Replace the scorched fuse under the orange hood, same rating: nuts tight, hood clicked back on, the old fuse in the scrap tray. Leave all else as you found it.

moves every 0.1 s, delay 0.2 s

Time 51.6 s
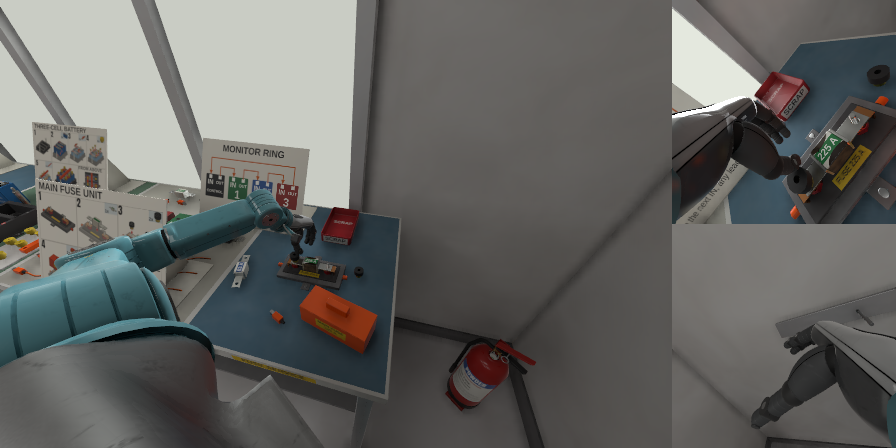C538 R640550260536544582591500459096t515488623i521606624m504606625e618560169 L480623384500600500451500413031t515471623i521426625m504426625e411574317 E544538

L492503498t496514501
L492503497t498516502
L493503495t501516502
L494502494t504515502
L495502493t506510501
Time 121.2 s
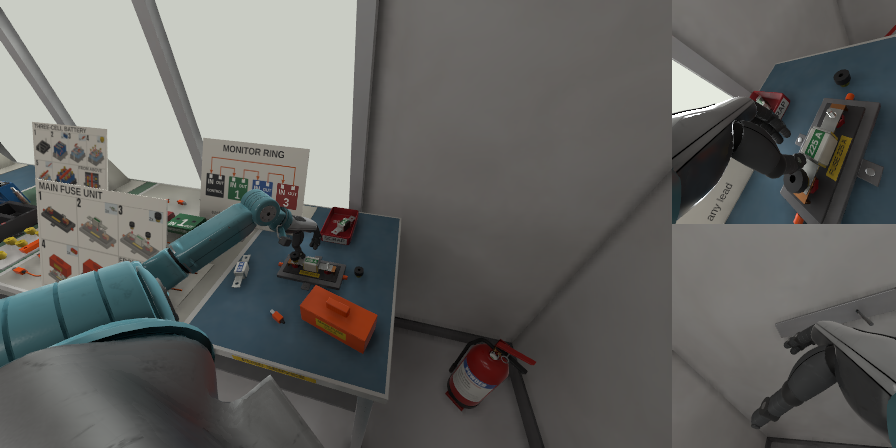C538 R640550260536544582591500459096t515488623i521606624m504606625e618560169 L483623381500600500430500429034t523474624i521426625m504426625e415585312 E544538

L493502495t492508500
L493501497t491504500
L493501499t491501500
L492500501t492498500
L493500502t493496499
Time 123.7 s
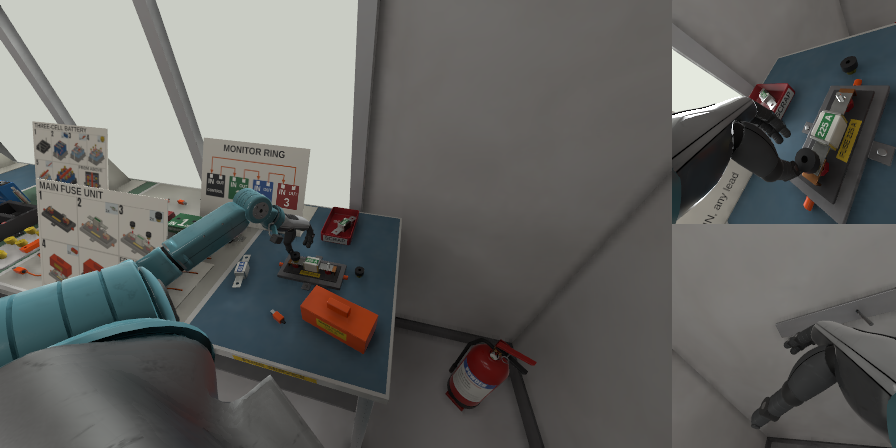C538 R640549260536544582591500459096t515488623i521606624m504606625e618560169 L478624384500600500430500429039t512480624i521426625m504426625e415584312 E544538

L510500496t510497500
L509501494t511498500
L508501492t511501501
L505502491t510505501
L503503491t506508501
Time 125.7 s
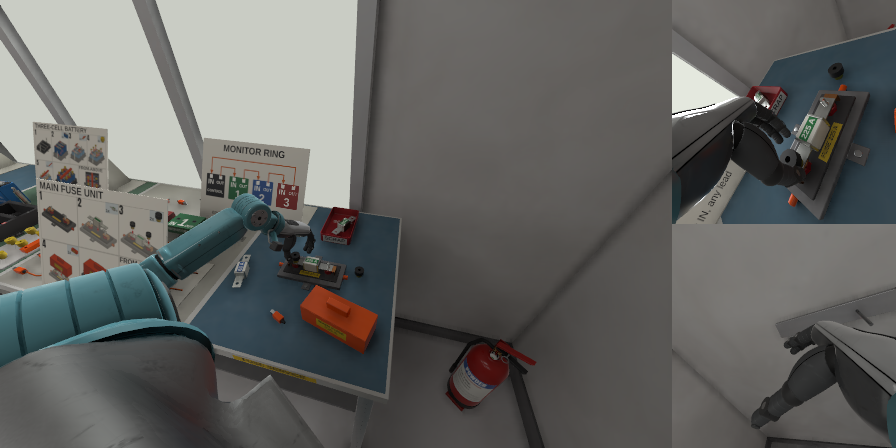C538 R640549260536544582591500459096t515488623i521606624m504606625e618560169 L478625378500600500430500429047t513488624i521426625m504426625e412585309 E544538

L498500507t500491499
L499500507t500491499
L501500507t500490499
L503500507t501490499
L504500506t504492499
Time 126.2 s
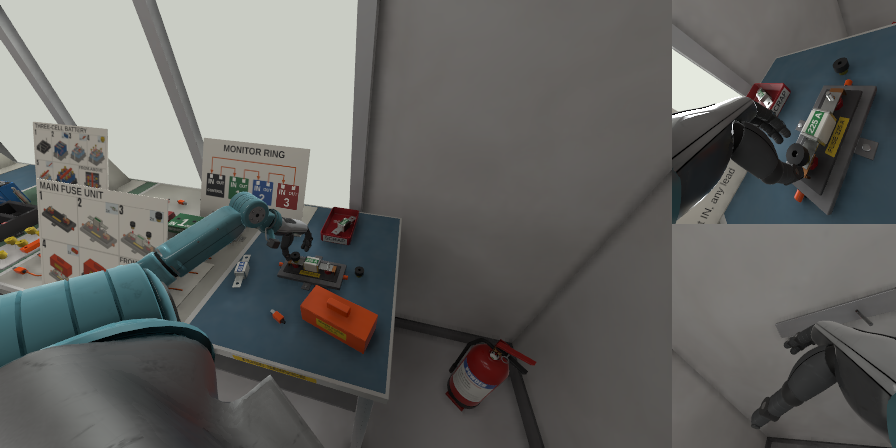C538 R640549260536544582591500459096t515488623i521606624m504606625e618560169 L476625380500600500430500429044t512485624i521426625m504426625e412584310 E544538

L505500505
L506499504t506493500
L507500503t507494500
L508500501
L508501499t507498500
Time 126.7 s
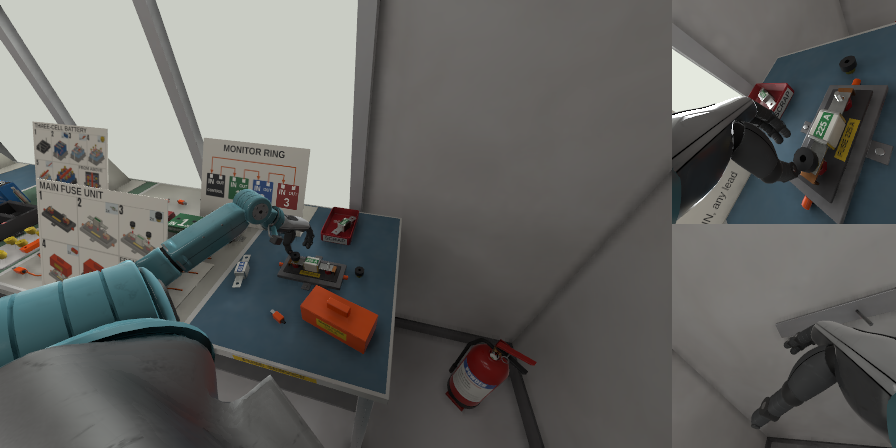C538 R640549260536544582591500459096t515488623i521606624m504606625e618560169 L477625383500600500430500429039t510480624i521426625m504426625e414584312 E544538

L507500498t506500500
L508500497t507500500
L509501495t508500500
L508501493t510500500
L501499499500500500500t512500501
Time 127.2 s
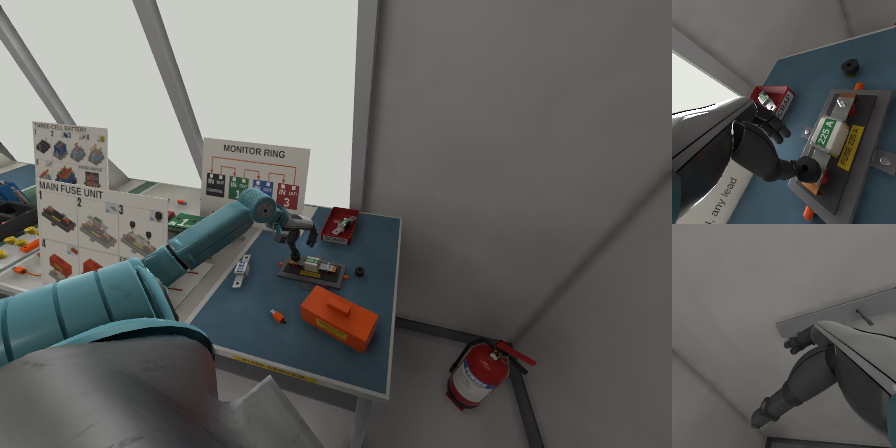C538 R640549260536544582591500459096t515488623i521606624m504606625e618560169 L480624384500600500430500429037t511478624i521426625m504426625e416584313 E544538

L500500501t515500501
Lt515501501
hold
Lt512501500
Lt512501500
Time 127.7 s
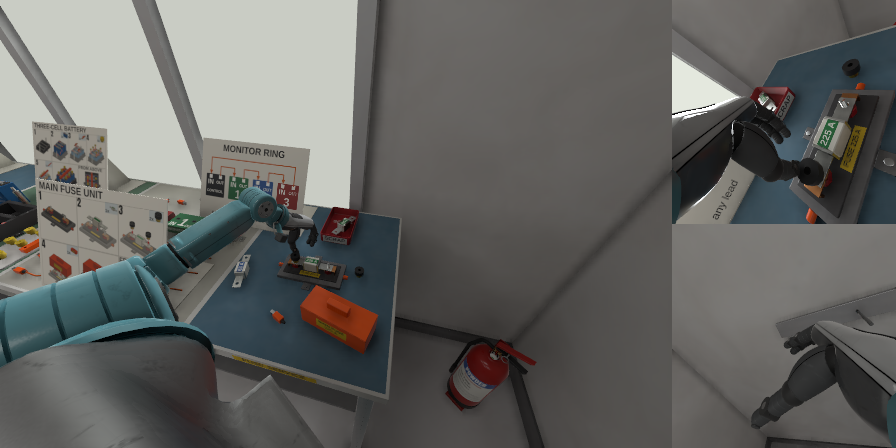C538 R640549260536544582591500459096t515488623i521606624m504606625e618560169 L480624385500600501429500430038t514479624i521426625m504426625e416584314 E544538

Lt512501500
L504500501
L504498508t512501500
L510498505t511501500
L518499496t502501500
L519500484500499500500t492500500
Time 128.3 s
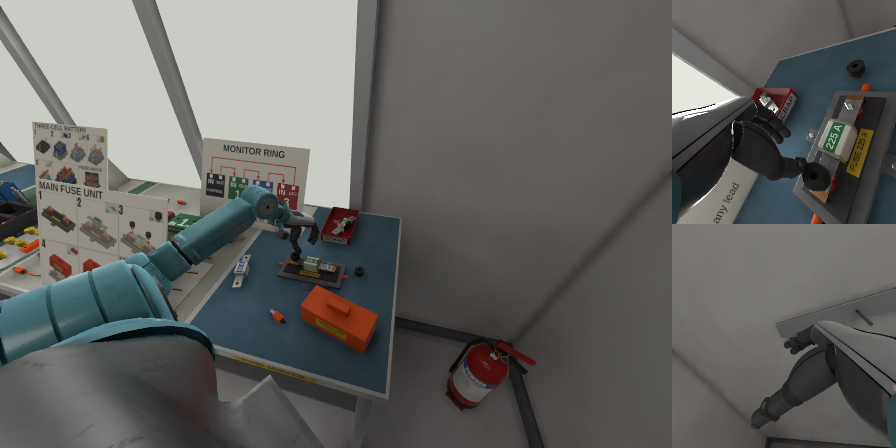C538 R640549260536544582591500459096t515488623i521606624m504606625e618560169 L481624387500600500429500429039t524480624i521426625m504426625e417583316 E544538

L512500475t490500500
L499500472t493501500
L487501474
L478501485
L473502498
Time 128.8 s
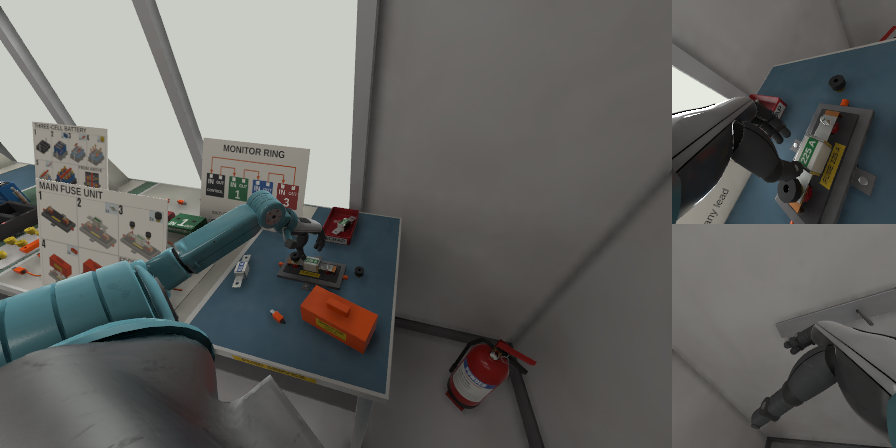C538 R640549260536544582591500459096t515488623i521606624m504606625e618560169 L485623377500600501430500429040t514480624i521426625m504426625e416585313 E544538

L479503504499488500500
L490503504499469500500
L498502501500456500500e521527491
L501501501501452500500
L501500501501463500500
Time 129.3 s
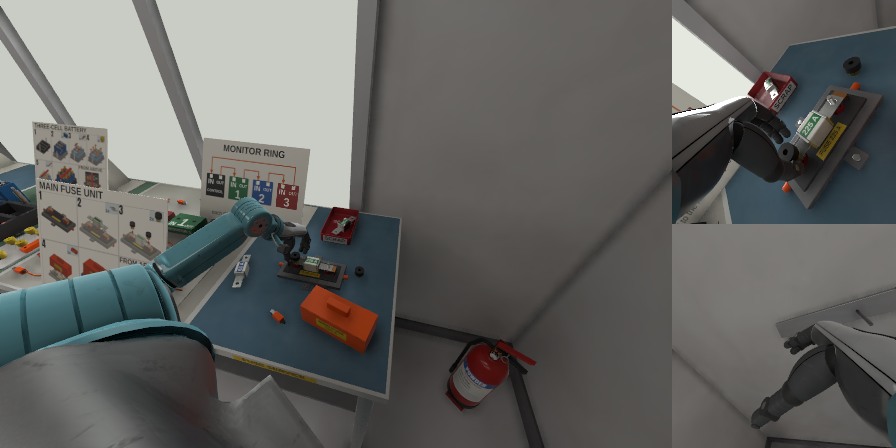C538 R640549260536544582591500459096t515488623i521606624m504606625e618560169 L476625376500600500452500412040t515481624i521426625m504426625e412587306 E544538

L501500501500482500500
hold
L500500500
hold
hold
Lt500499500
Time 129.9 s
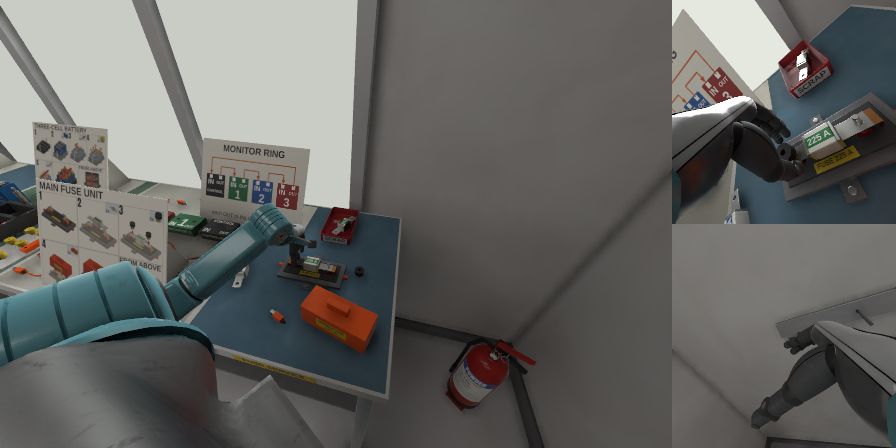C538 R640549260536544582591500459096t515488623i521606624m504606625e618560169 L476625376501600500492500400040t515481624i521426625m504426625e421596305 E544538

L498500498t500494500i500506500m500505500
L496499497500501501500t500488500i500511500m500511500
L496499498t500488500i500511500m500511500
L498500500t500495500i500505500m500504500
Lt500494498i500502499m500498500
Lt501483494i500508497m500501498
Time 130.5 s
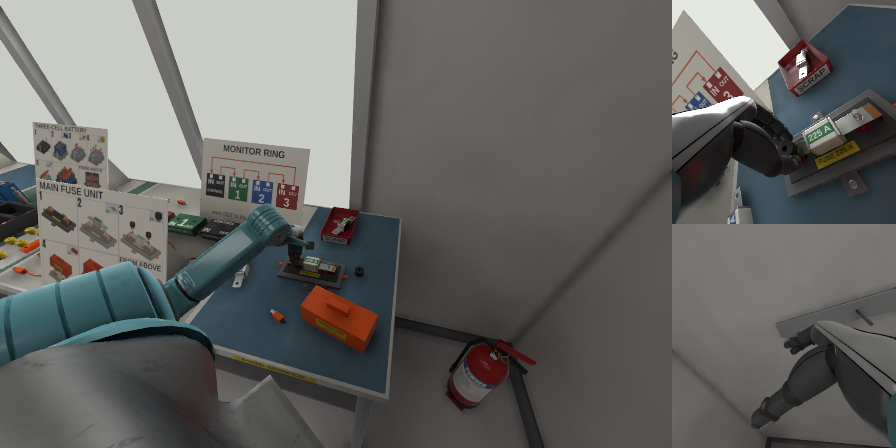C538 R640549260536544582591500459096t515488623i521606624m504606625e618560169 L475625375500600500491500400022t515473625i521436625m504436625e420596304 E544538

Lt503472489i499515494m500506497
Lt502472489i499515494
Lt502472489i499518494m500508498
L499499502501502500500
L499499502501511500500
L499500501500522500500
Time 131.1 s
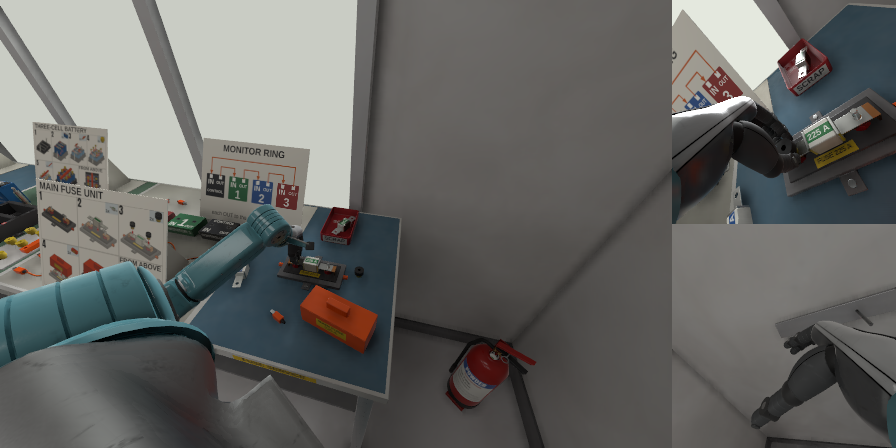C538 R640550260536544582591500459096t515488623i521606624m504606625e618560169 L475625375500600500491500400018t516470624i521437624m504436624e420596304 E544538

L499500501500528500500
L500500501500529500500
L500499501500529500500t497472489i499518493
L500500501500530500500
L500500501500530500500
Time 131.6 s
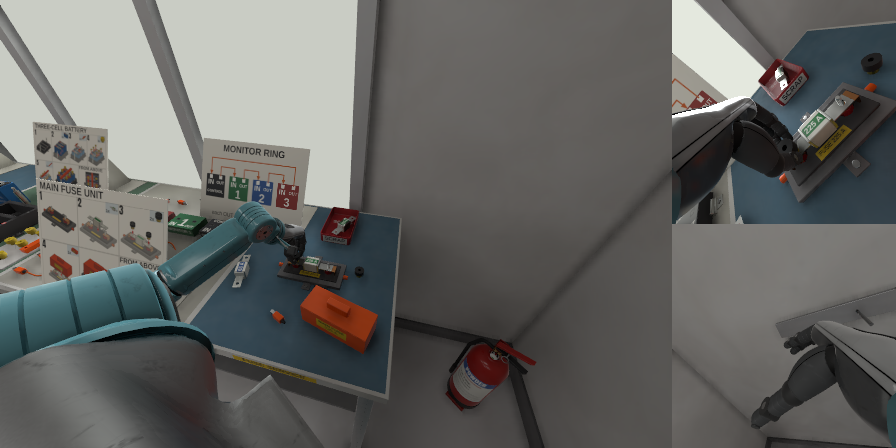C538 R640549260536544582591500459096t515488623i521606624m504606625e618560169 L475625375499600500457500410017t520470624i521437625m504438624e413590304 E544538

L500499501500528499500
L500499501500518499500t492473489m501504498
hold
Lt489473489i501519492
hold
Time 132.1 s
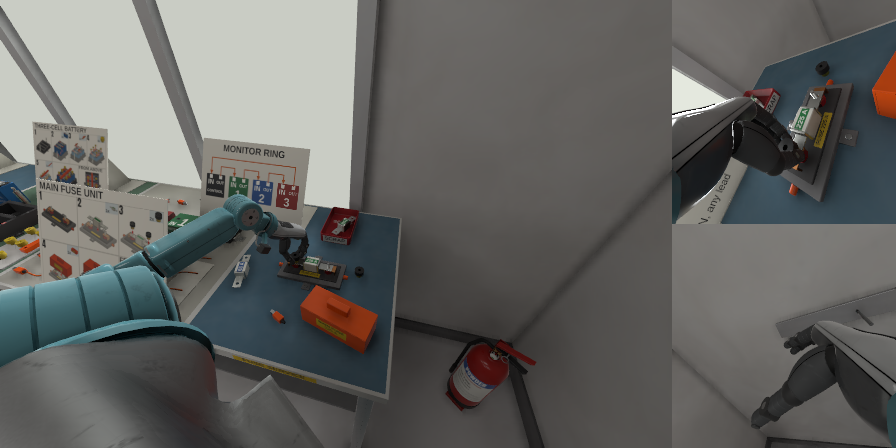C538 R640549260536544582591500459096t515488623i521606624m504606625e618560169 L475625375500600500422500438016t524469624i519436625m504440623e408581308 E544538

Lt487473489
L501499501500502500500t494486496i501510497m500502499
Lt501500500i499500500m500501500
L501499500500502500500t500501500i499499500m500499500
L501500500500502500500t500501500i499498500m500498500
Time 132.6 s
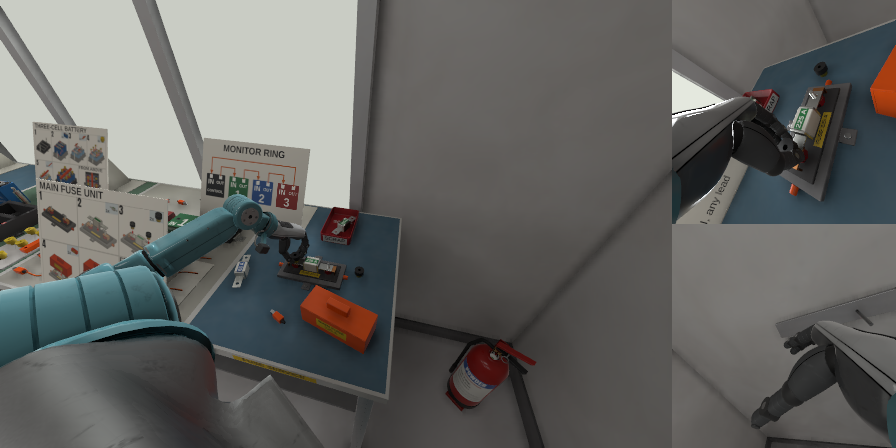C538 R640549260536544582591500459096t515488623i521606624m504606625e618560169 L475625375500600500421500439017t523470624i520436625m504439624e408581308 E544538

Lt499501500i500498500m500497500
L500500500500501500500t499502499i500497500m500497500
L500495500t495509500i501492500m500490501
L500486500t492510500m500490501
L505480499500496500500t492507500i502495500
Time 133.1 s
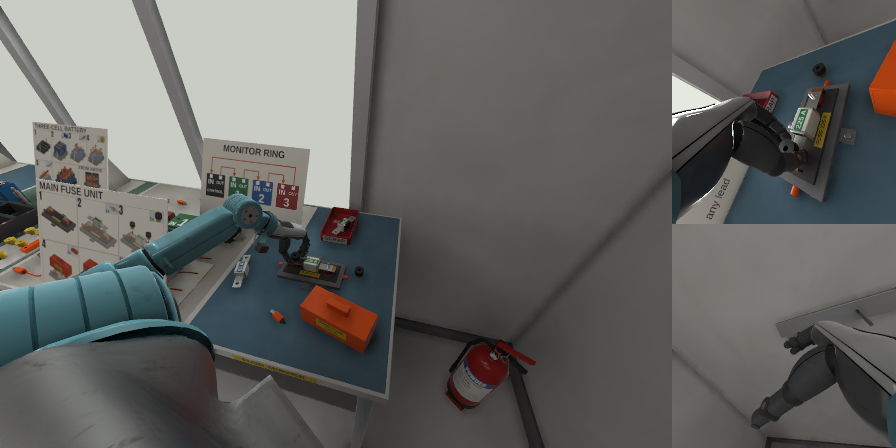C538 R640549260536544582591500459096t515488623i521606624m504606625e618560169 L475625375500600500420500440022t525473624i519434625m504437624e408581308 E544538

L513478498500491500500t495502500
L526483496500485500500
L540492494500478500500i500499500m500499500
L548498493500473500500e532514522
L550500494500471500500e546524522
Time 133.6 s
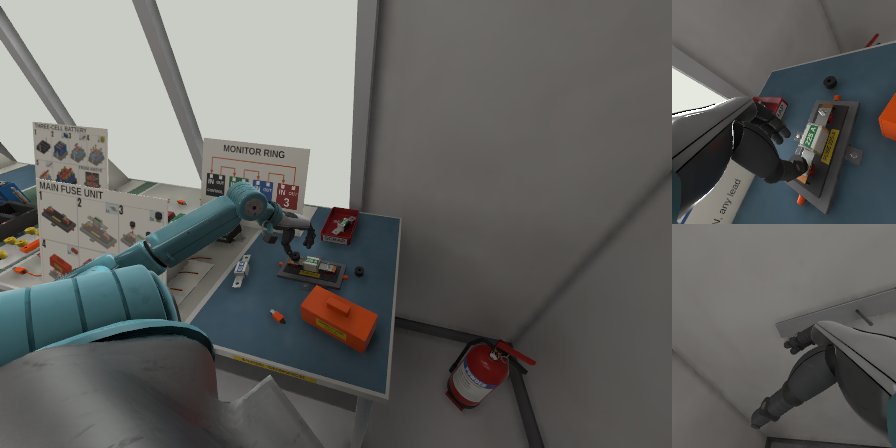C538 R640549260536544582591500459096t515488623i521606624m504606625e618560169 L479617375500600500425500434040t516481624i521426625m504427625e409579312 E544538

L551501494500471500500t499500500
L551503493501471499500
L548509493501473499500
L543517494501476500500
L533522496500482500500
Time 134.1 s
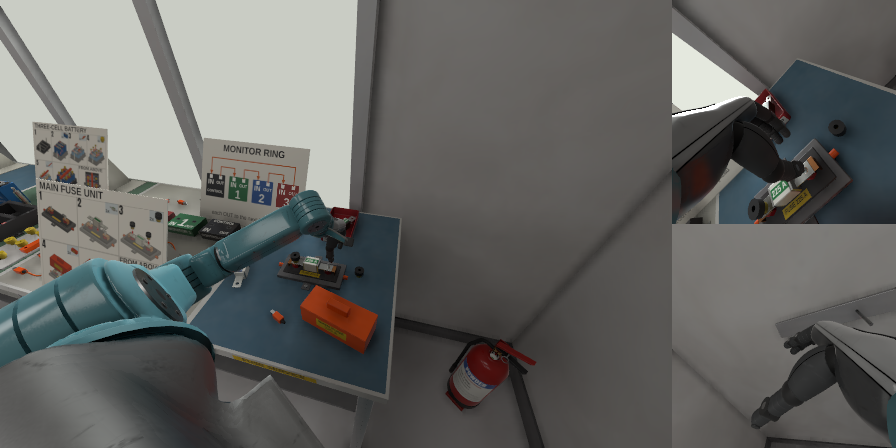C538 R640550260536544582591500459096t515488623i521606624m504606625e618560169 L506616371499600500470500404040t515481624i521426625m504426625e434591322 E544538

L522522497500488500500
L511517498500494500500
L504508499501498500500
hold
hold
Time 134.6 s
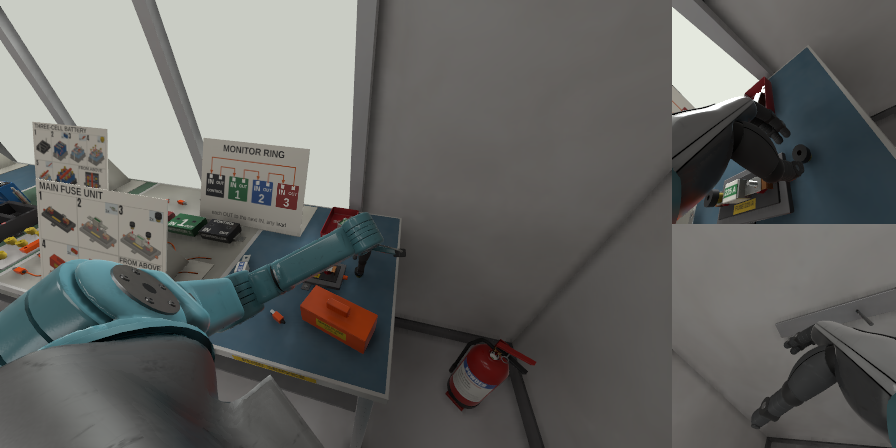C538 R640550260536544582591500459096t515488623i521606624m504606625e618560169 L521626369499600500500500400040t515481624i521426625m504426625e455599320 E544538

hold
hold
hold
L500500501
hold
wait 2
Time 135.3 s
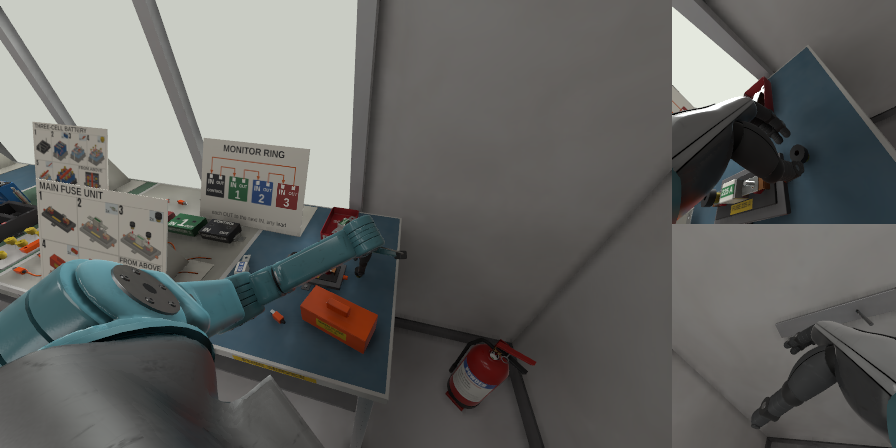C538 R640550260536544582591500459096t515488623i521606624m504606625e618560169 L522626369499600501500501400040t515481624i521426625m504426625e456599319 E544538

L500507500
L500514500
L500518500
L500516501500499499500
L500510501
L500504500500500500500
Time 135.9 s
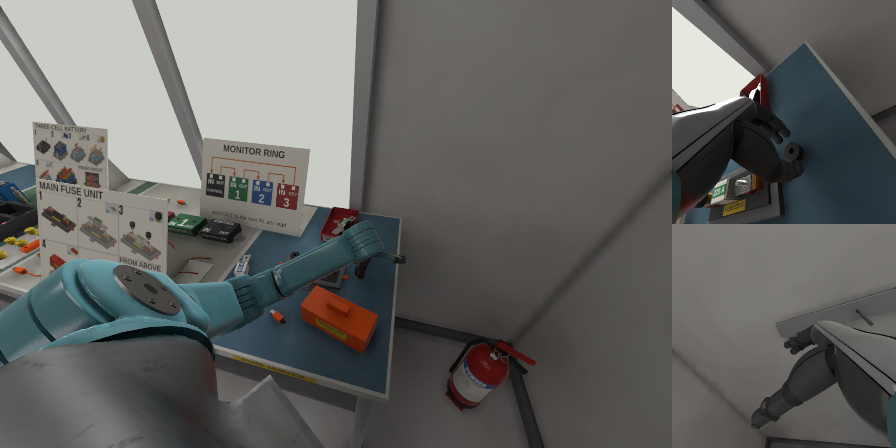C538 R640550260536544582591500459096t515488623i521606624m504606625e618560169 L522631369499600500500500400040t515481624i521426625m504426625e455600318 E544538

hold
hold
hold
Lt500495500i500504500m501505500
Lt500489500i500510500m501510500
Lt500489500i500511500m500511500
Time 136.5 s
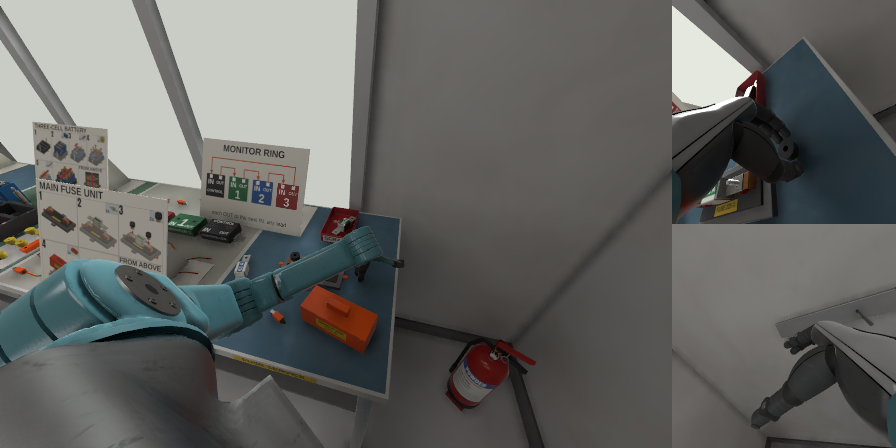C538 R640550260536544582591500459096t515488623i521606624m504606625e618560169 L522634369500600500500500400040t515481624i521426625m504426625e455601317 E544538

Lt500490500i500511500m500510500
Lt500499500i500501500m499500500
Lt501492498i500503499m500500499
Lt501485495i500507497m500502498
Lt502484495i500509497m501504498
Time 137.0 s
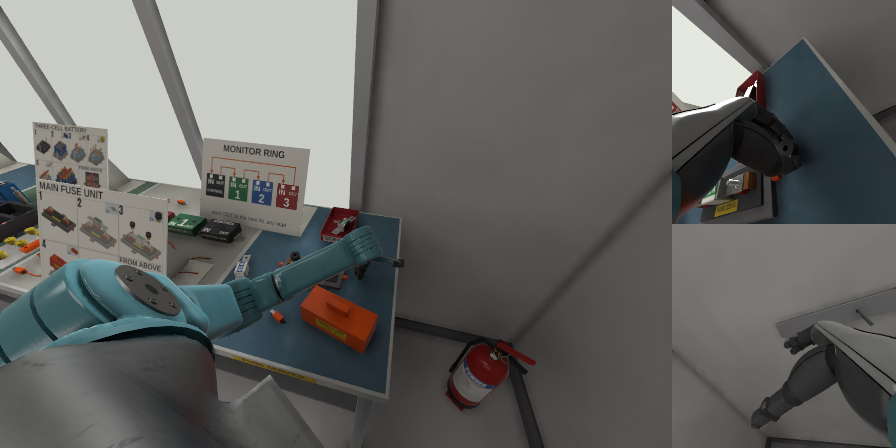C538 R640550260536544582591500459096t515488623i521606624m504606625e618560169 L522634369500600500500500400022t515473625i521435626m504435625e455601317 E544538

L499496500t501484495i500512496m501507498
L498488500
L495479500
L492471500
L485471500
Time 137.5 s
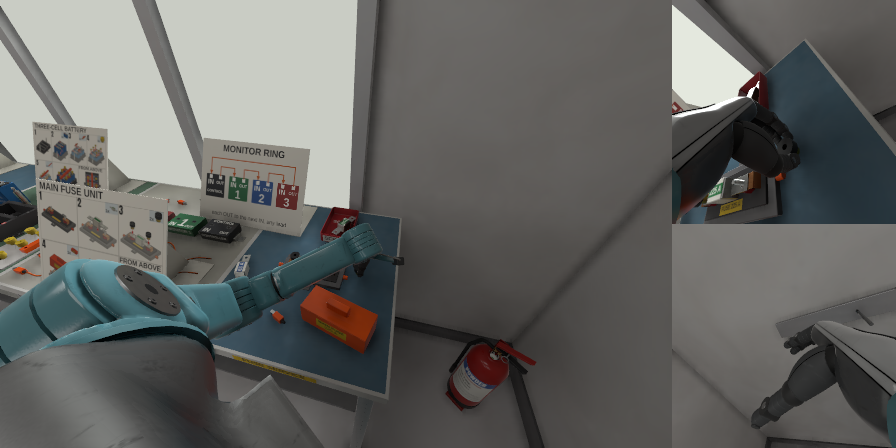C538 R640550260536544582591500459096t515488623i521606624m504606625e618560169 L521630369500600500500500400019t515470624i522436625m504435625e455600318 E544538

L475476500e479491507
L466486500
L463494500
L467500500
L474501500
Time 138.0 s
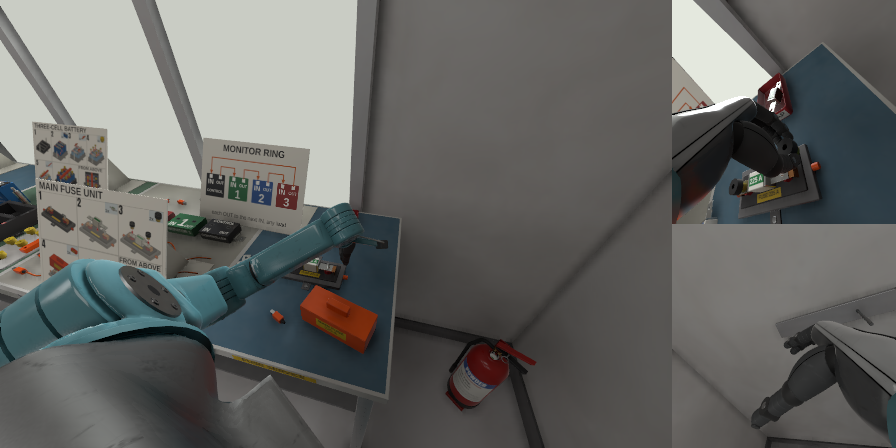C538 R640549260536544582591500459096t515488623i521606624m504606625e618560169 L509619369500600501500501400019t515470624i522436625m504435625e446596320 E544538

L484501500
L493500500
hold
hold
hold
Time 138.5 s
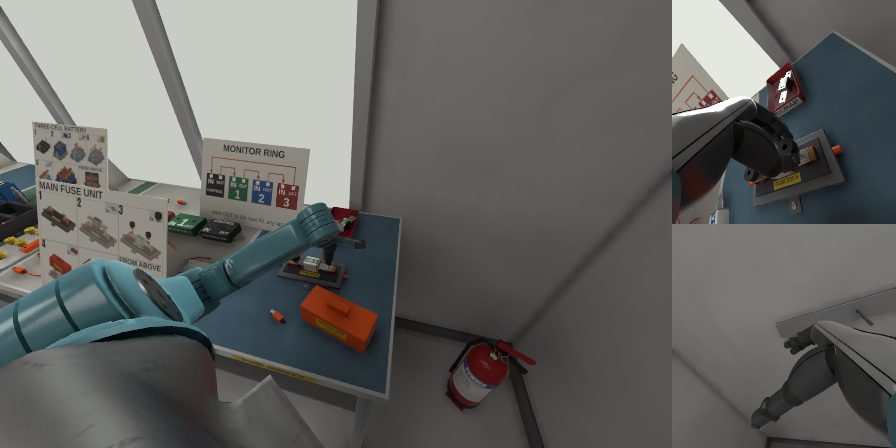C538 R640549260536544582591500459096t515488623i521606624m504606625e618560169 L499619369500600500500500400019t515470624i522436625m504435625e435594318 E544538

L500501499
L500502498499499500500
L500504498
L500505499500500500500
L500506500
L500505500
L500507500
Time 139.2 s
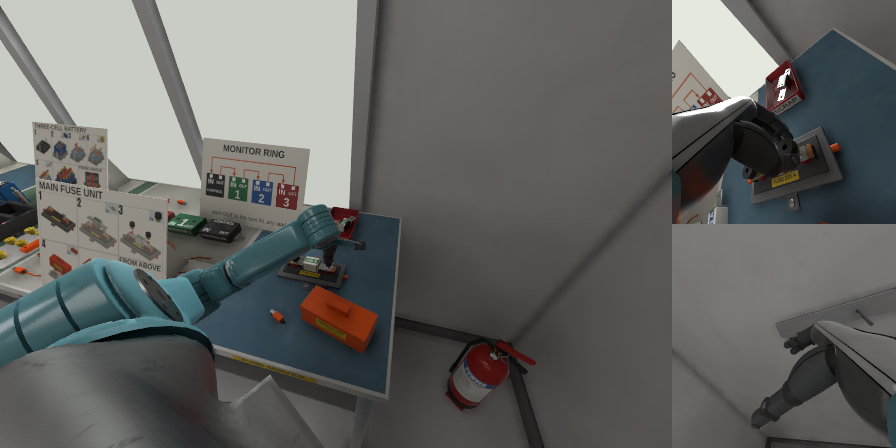C538 R640549260536544582591500459096t515488623i521606624m504606625e618560169 L499621368500600500501500400019t515470624i522436625m504435625e435595317 E544538

L500500500
hold
hold
hold
hold
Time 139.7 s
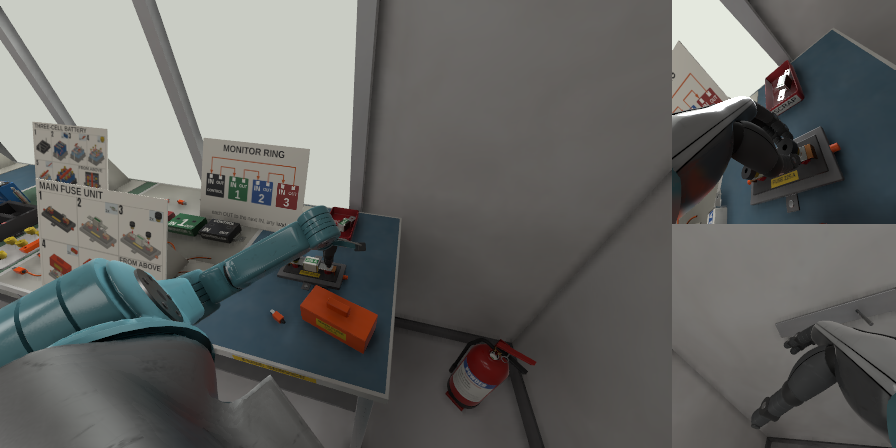C538 R640549260536544582591500459096t515488623i521606624m504606625e618560169 L499621369500600500501500400019t515470624i522436624m504436625e435595317 E544538

Lt502483495i498510497
hold
L499500500
hold
L499501501
L499501501
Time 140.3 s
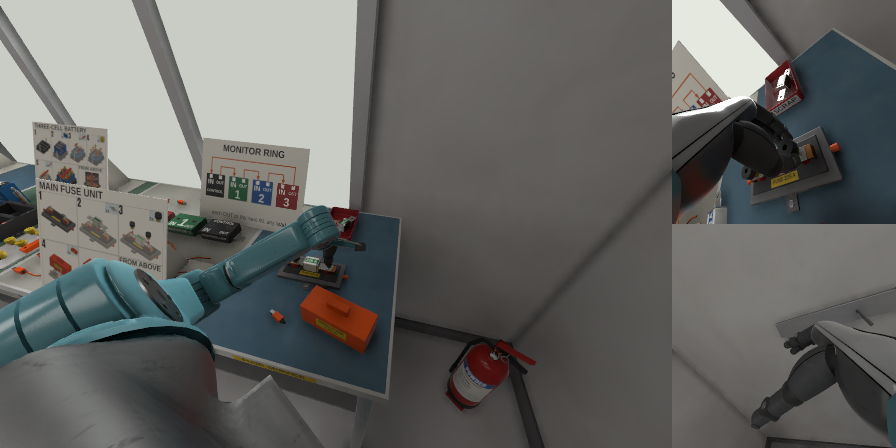C538 R640549260536544582591500459096t515488623i521606624m504606625e618560169 L499621369500600500501500400019t516470624i521436625m504436625e435595317 E544538

L499501500
L499500499
L501500498
hold
L502500500
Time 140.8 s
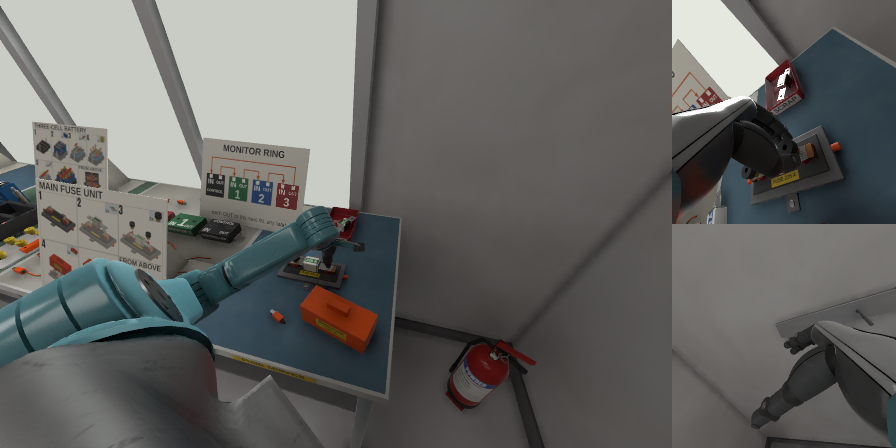C538 R640549260536544582591500459096t515488623i521606624m504606625e618560169 L499621369500600500500500400019t516470624i520436625m504436625e434595317 E544538

hold
L501501501
L500501501
L499500501
L498500500
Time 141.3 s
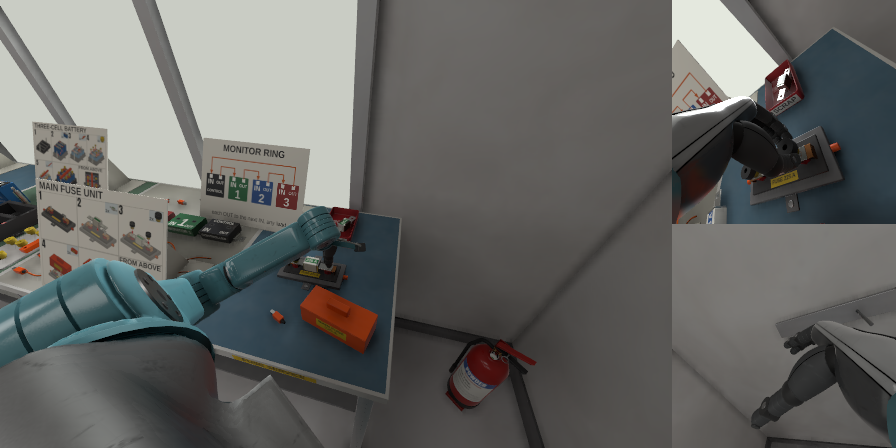C538 R640549260536544582591500459096t515488623i521606624m504606625e618560169 L499621369500600500501500400019t516470624i520436625m504436625e435595317 E544538

L499502499t500484495
L501504499
L501506499
L500505500
L500503500
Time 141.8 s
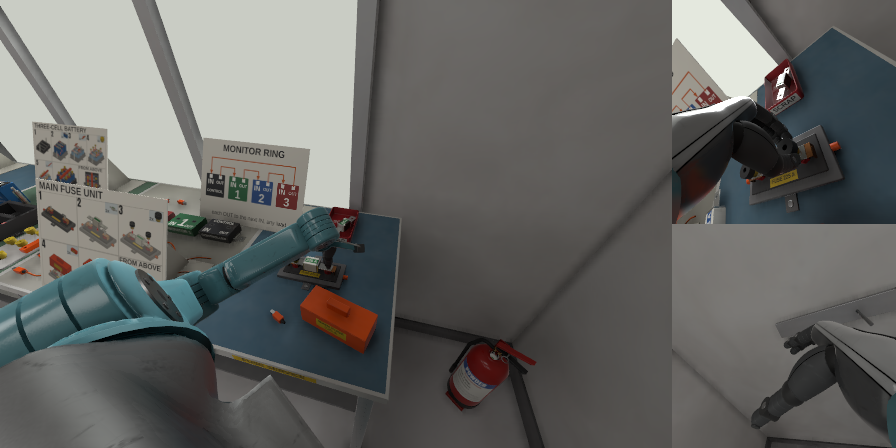C538 R640549260536544582591500459096t515488623i521606624m504606625e618560169 L499622369500600500501500400019t516470624i520436625m504436625e435595316 E544538

hold
hold
L500502499500522500500
L499502499500544500500
L498502499499553499500
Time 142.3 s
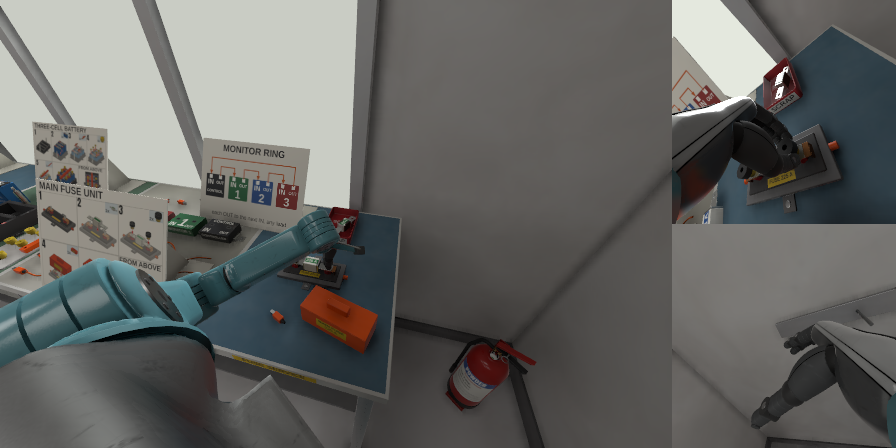C538 R640549260536544582591500459096t515488623i521606624m504606625e618560169 L499623369500600500501500400019t515470624i520436625m504436625e434596316 E544538

L498501499499550499500
L499501500500533499500
hold
hold
hold
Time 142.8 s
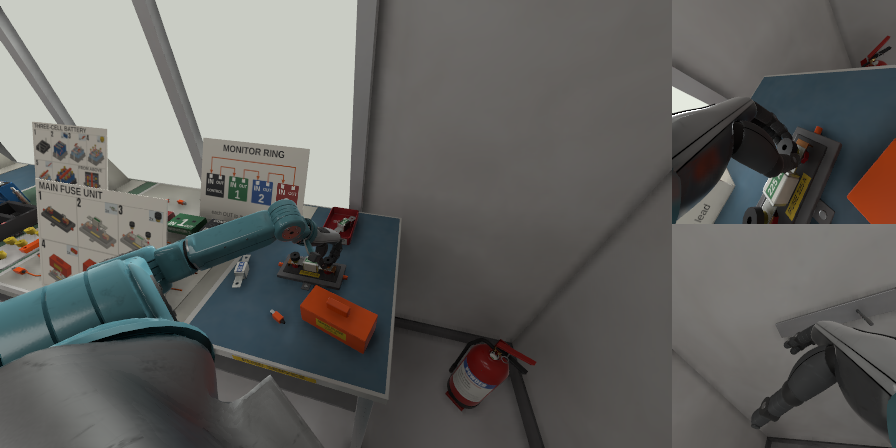C538 R640549260536544582591500459096t515488623i521606624m504606625e618560169 L499623369500600500430500428019t516470624i520436625m504436625e417580319 E544538

Lt499488497i500508498m500505498
L499501500500501500500t500496499i500503499m500502499
Lt500501500i500499500m500499500
L499501499500501501500t500501500i500499500
Lt500502500i500498500m500498500
L500501500500501500500t500503500i500498500m500498500
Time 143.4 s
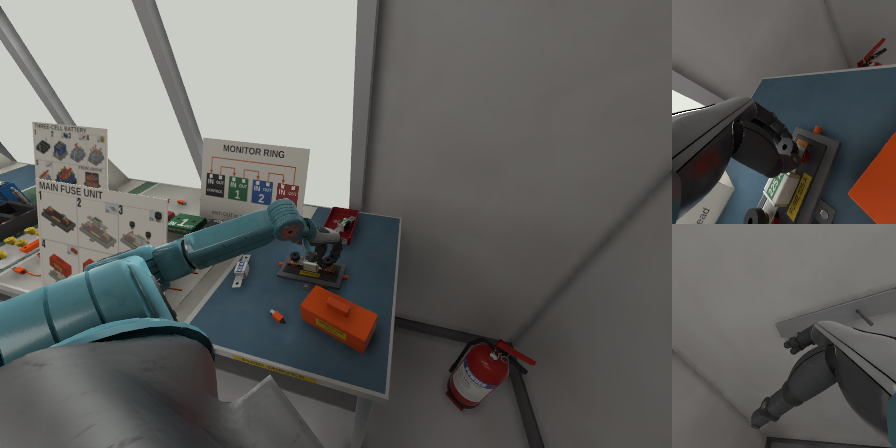C538 R640549260536544582591500459096t515488623i521606624m504606625e618560169 L499623369500600500429500429022t516471624i521434625m504435625e416580319 E544538

Lt500506500i500495500m500494500
L501500501t499508500i500492500m500491500
L505498507i500494500m500494500
L509498512500498500500i500497500
L506498511
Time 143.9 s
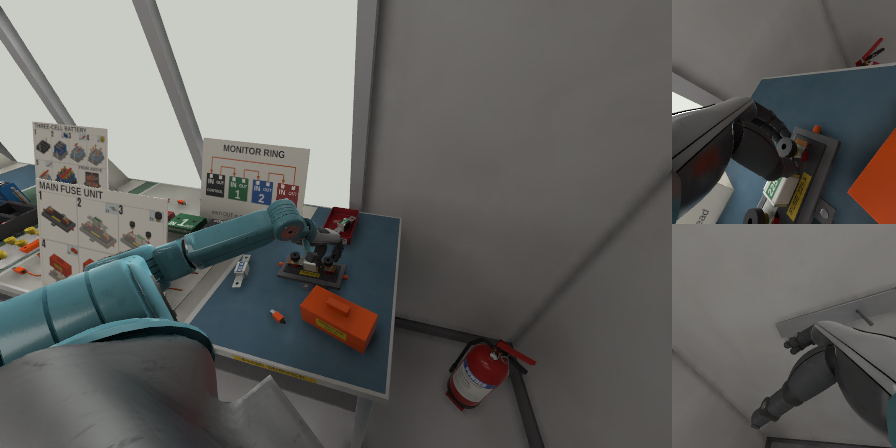C538 R640549260536544582591500459096t515488623i521606624m504606625e618560169 L499624369500600500429500430033t516477624i521429625m504429625e417580319 E544538

L501499508t500499500
L498500508t499495500
L499500509t499493500
L501500508t499491499
L503499507t499490499
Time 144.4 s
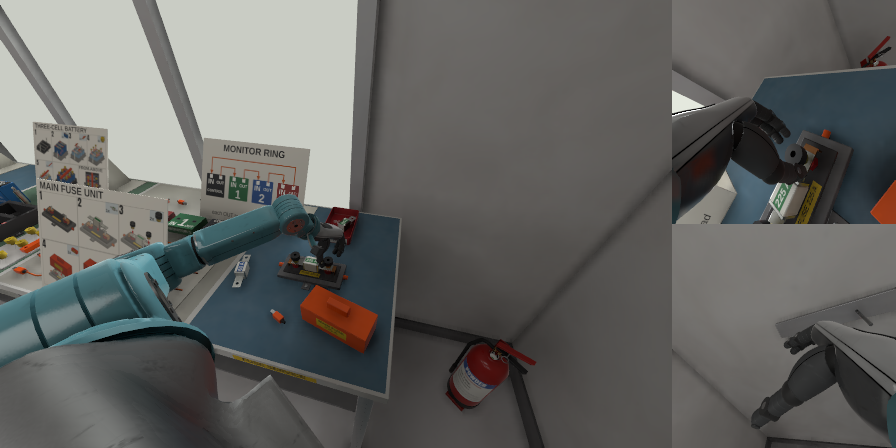C538 R640549260536544582591500459096t515488623i521606624m504606625e618560169 L500623373500600500430500429046t516487625i521425625m504426625e420581321 E544538

L504499507t500489499
L506499506t502488499
L508499504
L508500502t505490499
L509500500t507491499
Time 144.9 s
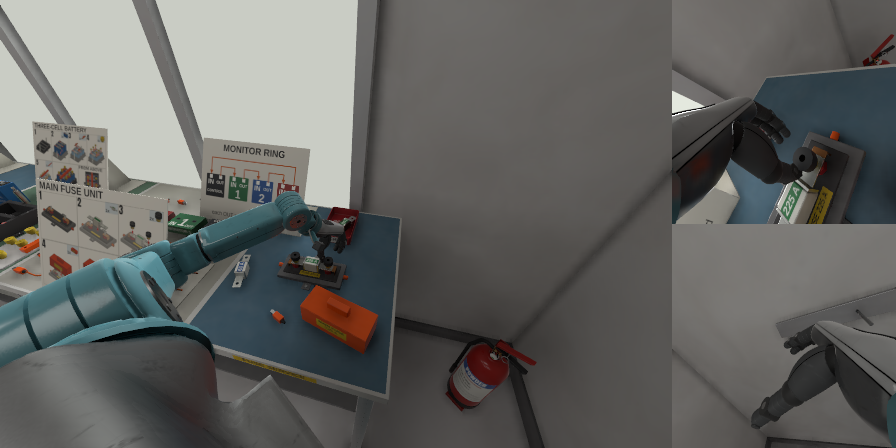C538 R640549260536544582591500459096t515488623i521606624m504606625e618560169 L501623377500600500430500429042t510482624i521425625m504426625e422581322 E544538

L508500499t507495500
L508500497t507498500
L507500495t507502501
L506501494t506505501
L504501493t505508501
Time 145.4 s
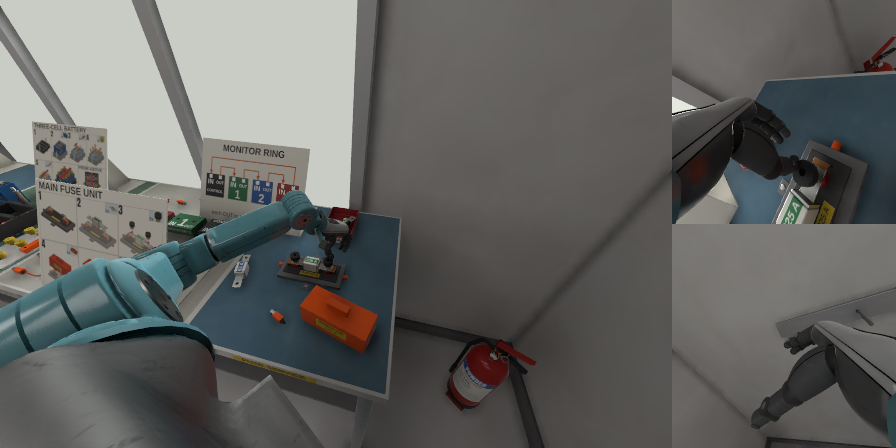C538 R640549260536544582591500459096t515488623i521606624m504606625e618560169 L505623377500600500430500429030t514471623i521425625m504426625e425582323 E544538

L503502491t504510502
L501502491t502511502
L498502492t501513502
L496502492t498513501
L494502493t496512501
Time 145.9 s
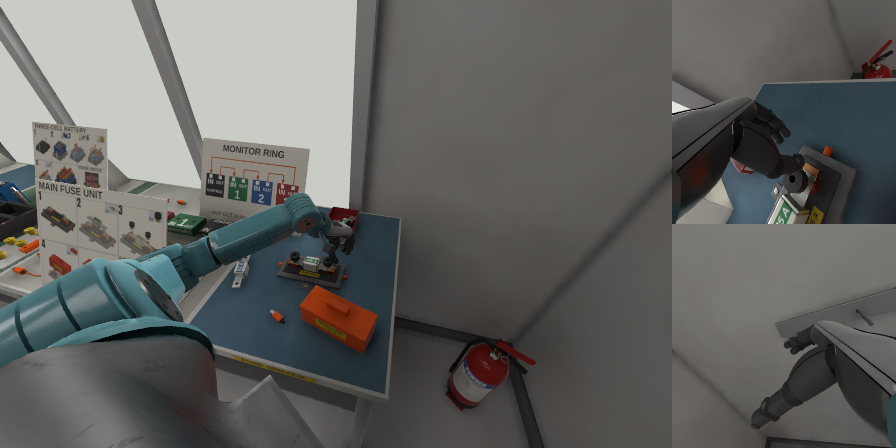C538 R640549260536544582591500459096t515488623i521606624m504606625e618560169 L507623374500600500430500429034t521474624i521425625m504426625e426584323 E544538

L493501495t494510500
L493501497t493507500
L493501498t492504499
L492500499t492502500
L492500501t493500500
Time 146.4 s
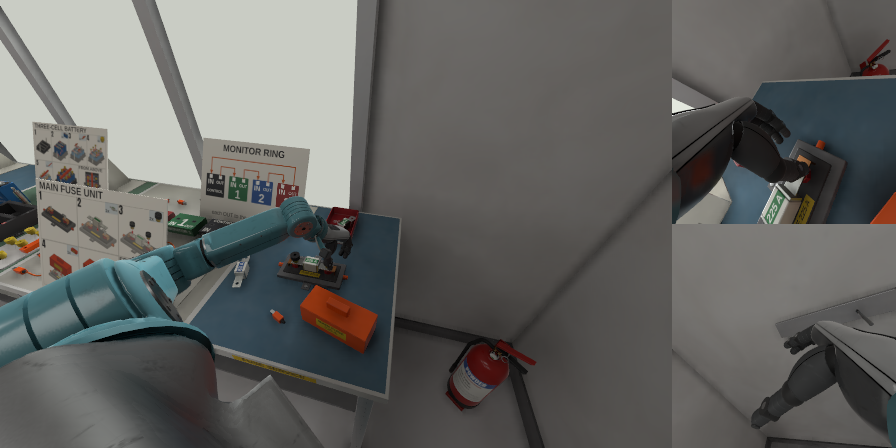C538 R640549260536544582591500459096t515488623i521606624m504606625e618560169 L505623371500600500430500429044t520485625i521425625m504426625e423583322 E544538

L493500503t494498500
L493500504t495496499
L494499506t496495499
L495499507t497494499
L497500507t498493499
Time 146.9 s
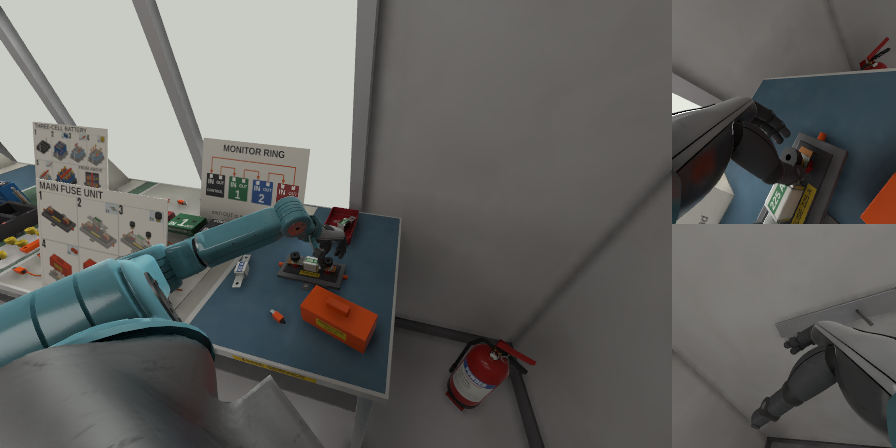C538 R640549260536544582591500459096t515488623i521606624m504606625e618560169 L502624371500600500430500429047t514487625i521425625m504426625e420581321 E544538

L499500508t499492499
L501499508t500492500
L502499507t501491500
Lt502491500
Lt503491499
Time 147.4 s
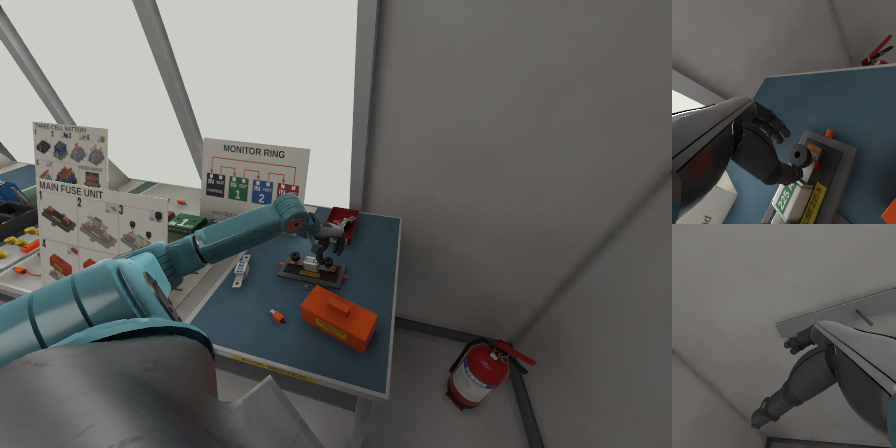C538 R640549260536544582591500459096t515488623i521606624m504606625e618560169 L500624374500600500430500429044t511485624i521425625m504426625e421581321 E544538

Lt505492499
hold
Lt506494500
L502499500t507494500
Lt508494500
